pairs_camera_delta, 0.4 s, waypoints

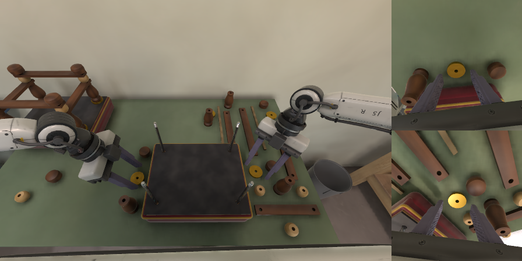R 210 126 541, -23 78 58, 74 53 -41, 64. L -198 146 528, 34 57 75, -4 -79 62, 64. Base. Camera 540, 0 -62 -79

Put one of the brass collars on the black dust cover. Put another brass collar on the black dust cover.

R: position x=+0 y=+12 z=+15 rotation rx=+0.0 ry=+0.3 rz=+0.4 | L: position x=+1 y=+11 z=+14 | base forward=+0 left=+0 turn_left=+0.0
